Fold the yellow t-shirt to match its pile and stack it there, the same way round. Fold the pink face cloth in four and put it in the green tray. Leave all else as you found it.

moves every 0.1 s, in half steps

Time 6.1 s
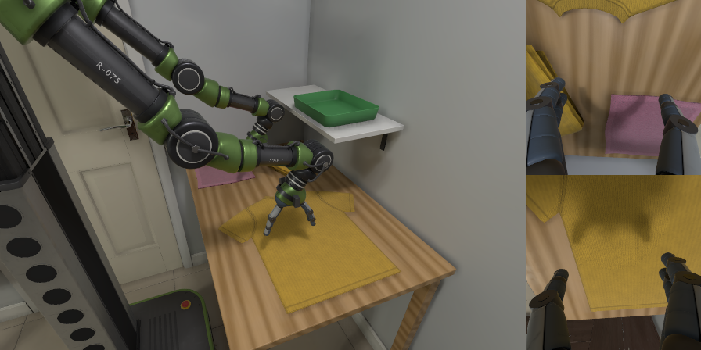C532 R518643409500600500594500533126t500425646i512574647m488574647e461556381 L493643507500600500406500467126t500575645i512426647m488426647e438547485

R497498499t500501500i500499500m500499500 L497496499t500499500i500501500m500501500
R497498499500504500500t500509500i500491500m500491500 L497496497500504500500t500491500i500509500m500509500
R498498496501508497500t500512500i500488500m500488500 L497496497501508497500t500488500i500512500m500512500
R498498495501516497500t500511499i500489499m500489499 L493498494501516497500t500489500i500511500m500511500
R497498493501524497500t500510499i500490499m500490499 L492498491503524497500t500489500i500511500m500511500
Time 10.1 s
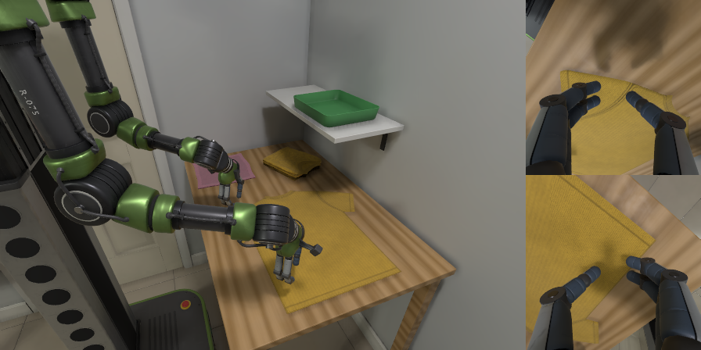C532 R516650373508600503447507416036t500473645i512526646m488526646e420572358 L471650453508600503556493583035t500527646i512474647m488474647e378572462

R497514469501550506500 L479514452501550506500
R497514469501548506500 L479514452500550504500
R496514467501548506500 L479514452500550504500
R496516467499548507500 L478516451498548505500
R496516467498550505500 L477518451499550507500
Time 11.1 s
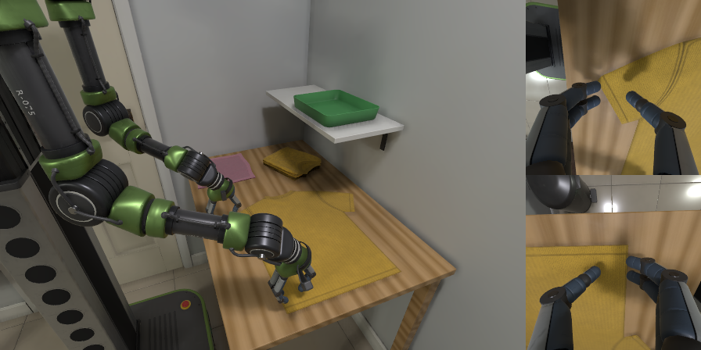C532 R516656361500600501408501462036t500473645i512526646m488526646e418572358 L464656435501600500594499535035t500527646i512474647m488474647e374572464

R498502495498508501500 L494502492
hold
hold
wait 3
R496498500
L496498500
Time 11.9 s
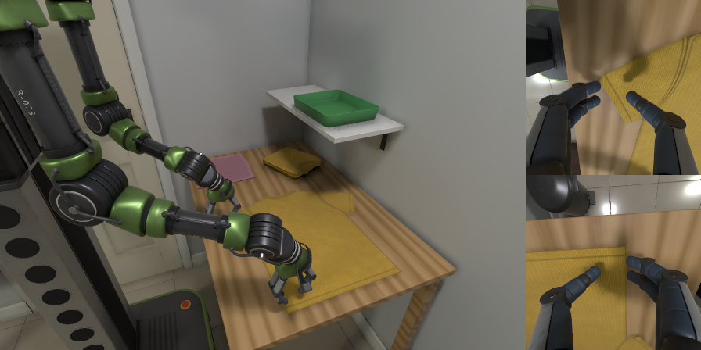C532 R516656361500600500407500463036t500473645i512526646m488526646e418572358 L464656434500600500594500533035t500527646i512474647m488474647e374572464

hold
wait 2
L498500501
R498498501
L498498501
R498496501e498510501 Le496510502
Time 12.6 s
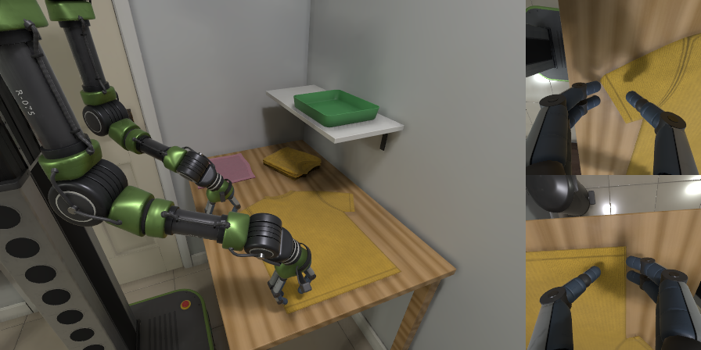C532 R516656361500600500407500463036t500473645i512526646m488526646e417572358 L463656434500600500594500533035t500527646i512474647m488474647e373572465

Re496516500 Le495516502
Re494524501 Le493524503
Re494528501 Le493526503
Re492532501 Le491532504
Re492536501 Le491536504
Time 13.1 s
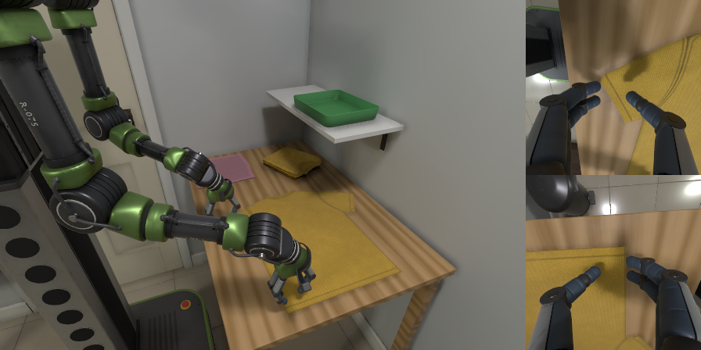C532 R515656361500600500407500463036t500473645i512526646m488526646e416577358 L463656434500600500594500533035t500527646i512474647m488474647e372577465

Re491542500 L498498501e491540504
Re492544501 Le491544504
Re492548501 Le491548504
Re492552501 Le493550503
Re494554501 Le493552503
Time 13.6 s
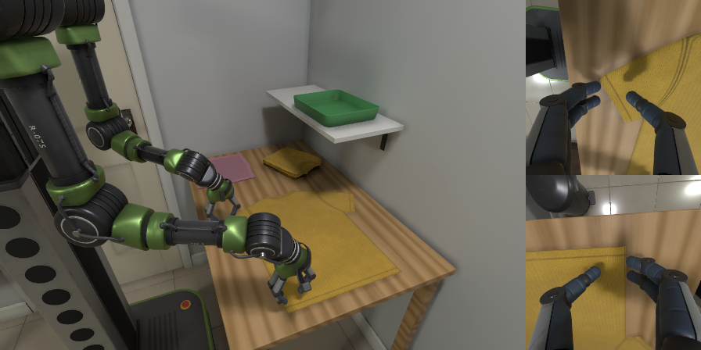C532 R516656361500600500407500463036t500473645i512526646m488526646e414586358 L463656434500600500594500533035t500527646i512474647m488474647e370586466

Re496554500 Le495554502
Re496554500 Le496554502
Re498554501 Le496554502
Re500554500 Le498554501
Re502554499 Le500554500
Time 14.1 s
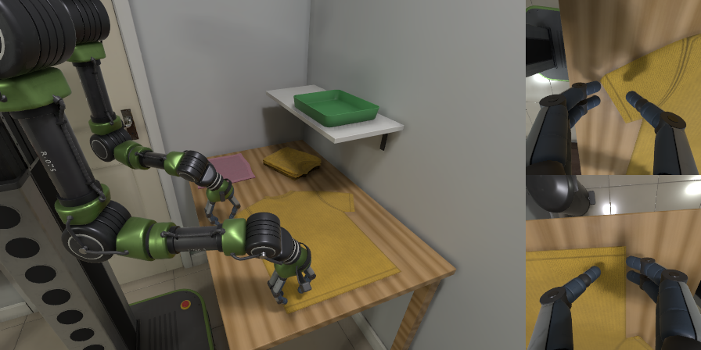C532 R516656361500600500407500464036t500473645i512526646m488526646e413597358 L463656435500600500594500533035t500527646i512474647m488474647e369597467

Re502554499 Le502554499
Re504554500 Le502554499
Re506554499 Le504554498
Re506554499 Le505554498
Re508554499 Le505554498
